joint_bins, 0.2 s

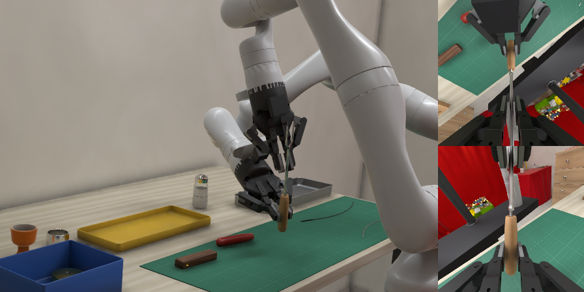R joints 5 68 -31 63 -26 92 111, 419 21 97, -76 51 -40, 62 74 -25, 18. L joints 20 34 -21 71 1 98 7, 397 80 219, -39 8 -92, -68 -70 22, 13. Camera -153 1389 501, 46 -87 -18, -87 -48 7

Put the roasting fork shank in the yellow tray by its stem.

128 128 128 128 128 128 128 0 150 114 120 147 167 111 152 39
